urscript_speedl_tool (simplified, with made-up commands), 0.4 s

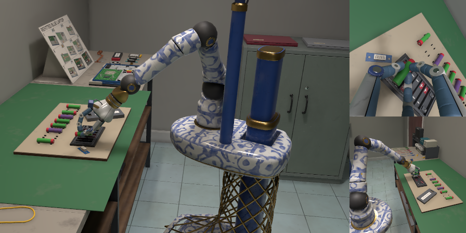R -311 650 1424, -68 72 -13, -30 -12 95, 14, tips 0 -16 146, 10 6 144, -14 9 146. Base. Camera 712, 2 37 93, 100 -5 0

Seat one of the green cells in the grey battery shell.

speedl(in_tool([-0.024, -0.008, 0.023, -0.17, 0.18, 0.07]), a=5)
rq_move(255)
set_thumb([0.000, 0.004, 0.000])
set_index([0.005, 0.002, 0.001])
set_middle([-0.002, -0.006, -0.001])
set_base([0.000, 0.000, 0.000])
